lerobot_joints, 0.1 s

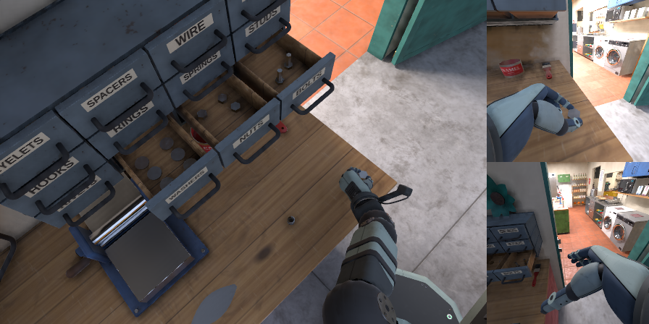R joints 170 27 32 44 72 -64 -20, 477 -320 533, 29 70 -65, 88 -47 -11, 81, tips 13 -10 103, 18 89 104, 3 90 105, -11 90 102. L joints 128 11 44 121 13 34 26, 480 -71 72, 6 -71 -70, -100 -8 -1, 9, tips 13 -23 105, 13 -52 106, 5 -37 57, -8 -35 51. Torso joints 703. Camera 390 329 891, 37 -22 -90, -67 -74 -9
{"right_j1.pos": 169.9, "right_j2.pos": 26.9, "right_j3.pos": 32.4, "right_j4.pos": 43.6, "right_j5.pos": 72.0, "right_j6.pos": -64.0, "right_j7.pos": -20.3, "right_grip.pos": 100, "right_thumb_x.pos": 12.5, "right_thumb_y.pos": -10.3, "right_thumb_z.pos": 103.3, "right_index_x.pos": 17.8, "right_index_y.pos": 89.0, "right_index_z.pos": 104.3, "right_middle_x.pos": 3.3, "right_middle_y.pos": 89.6, "right_middle_z.pos": 105.3, "right_ring_x.pos": -10.6, "right_ring_y.pos": 89.9, "right_ring_z.pos": 102.2, "left_j1.pos": 127.8, "left_j2.pos": 11.4, "left_j3.pos": 44.4, "left_j4.pos": 120.6, "left_j5.pos": 13.5, "left_j6.pos": 33.9, "left_j7.pos": 25.9, "left_grip.pos": 11, "left_thumb_x.pos": 12.8, "left_thumb_y.pos": -22.8, "left_thumb_z.pos": 104.6, "left_index_x.pos": 12.8, "left_index_y.pos": -52.4, "left_index_z.pos": 105.5, "left_middle_x.pos": 5.3, "left_middle_y.pos": -36.8, "left_middle_z.pos": 57.0, "left_ring_x.pos": -8.1, "left_ring_y.pos": -34.8, "left_ring_z.pos": 50.7, "t1.pos": 703.2}

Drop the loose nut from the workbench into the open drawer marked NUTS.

{"right_j1.pos": 169.9, "right_j2.pos": 26.9, "right_j3.pos": 32.4, "right_j4.pos": 43.6, "right_j5.pos": 72.0, "right_j6.pos": -64.0, "right_j7.pos": -20.3, "right_grip.pos": 100, "right_thumb_x.pos": 12.5, "right_thumb_y.pos": -10.3, "right_thumb_z.pos": 103.3, "right_index_x.pos": 17.8, "right_index_y.pos": 89.0, "right_index_z.pos": 104.3, "right_middle_x.pos": 3.3, "right_middle_y.pos": 89.6, "right_middle_z.pos": 105.3, "right_ring_x.pos": -10.6, "right_ring_y.pos": 89.9, "right_ring_z.pos": 102.2, "left_j1.pos": 133.9, "left_j2.pos": 16.3, "left_j3.pos": 44.2, "left_j4.pos": 119.5, "left_j5.pos": 14.0, "left_j6.pos": 25.9, "left_j7.pos": 24.5, "left_grip.pos": 0, "left_thumb_x.pos": 13.0, "left_thumb_y.pos": -28.0, "left_thumb_z.pos": 103.6, "left_index_x.pos": 13.4, "left_index_y.pos": -47.9, "left_index_z.pos": 104.4, "left_middle_x.pos": 5.2, "left_middle_y.pos": -36.8, "left_middle_z.pos": 56.8, "left_ring_x.pos": -8.1, "left_ring_y.pos": -34.3, "left_ring_z.pos": 51.0, "t1.pos": 703.2}
